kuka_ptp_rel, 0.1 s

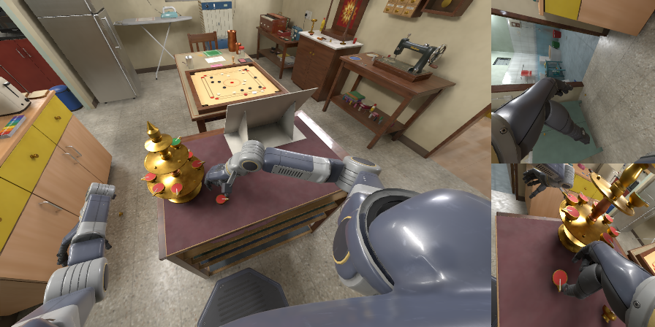R joints 46 62 -91 107 59 -60 15, 436 -39 902, -7 7 -100, 67 74 0, 34, tips 15 13 125, 15 80 125, 6 44 74, -10 40 66, -21 39 59. L joints 27 46 -32 35 -22 -105 66, 431 468 761, -64 1 -77, -1 -100 0, 96, tips 15 12 123, 21 -106 124, 4 -106 125, -13 -107 122, -28 -104 102. Torso joints 581. Base. Head -20 50. Camera 106 -26 1438, 60 -22 -77, -34 -94 0

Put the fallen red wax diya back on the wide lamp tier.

R: PTP_REL {A1 0.71, A2 -1.52, A3 -0.07, A4 1.05, A5 -2.88, A6 -0.75, A7 4.64}
R: GRIP(33.8)
